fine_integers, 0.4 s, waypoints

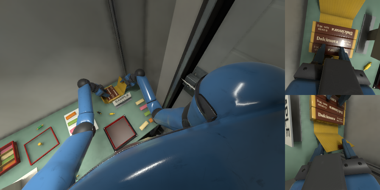R 638 -165 88, 47 45 -76, 72 30 63, 61. L 649 6 52, 6 -42 -91, -99 -13 0, 47. Base. Camera 89 -35 768, 46 -26 -85, -50 -87 0
63766,-16475,8760,14469,23784,9972,6092,64916,644,5249,21170,-18565,4741,4677,0,0,0

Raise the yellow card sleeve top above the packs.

63699,-16141,12511,12082,24613,10378,6060,64896,613,4818,21182,-18565,4713,4691,-1,-13,0
